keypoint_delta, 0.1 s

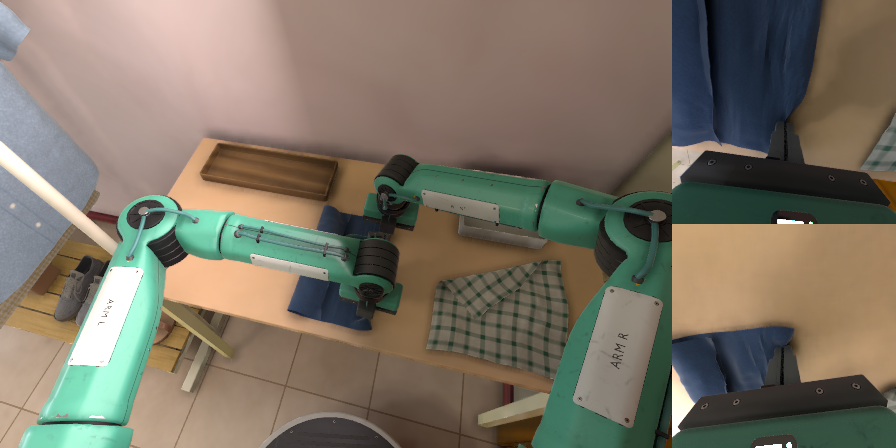R 75 738 445, -5 100 2, 97 6 -25, 2. L 23 738 262, -5 100 1, 96 5 -28, 2. Base. Camera 751, -5 84 54, 100 6 0

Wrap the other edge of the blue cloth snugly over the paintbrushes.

R500502500498500502489501504 L501501500489500503498500501 B500500500
